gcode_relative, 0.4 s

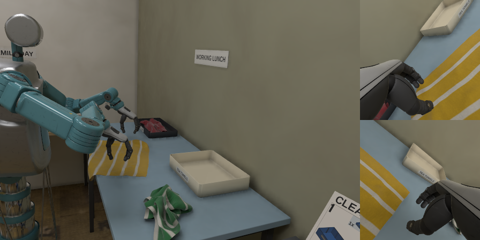R 418 -175 101, 0 0 -100, 95 -31 0, 44, tips 15 17 124, 21 76 125, 4 76 125. L 545 185 103, 0 0 -100, -95 32 0, 44, tips 15 -17 124, 21 -76 125, 4 -76 125. Base. Camera 211 -1287 551, 38 89 -24, 92 -38 5

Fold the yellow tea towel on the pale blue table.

T1 G91 G1 X0.0 Y0.0 Z0.0 A0.0 B0.0 C0.0 S44.6
T2 G91 G1 X0.0 Y0.0 Z0.0 A0.0 B0.0 C0.0 S44.6
M100 (base) -21.3 80.8 -0.2
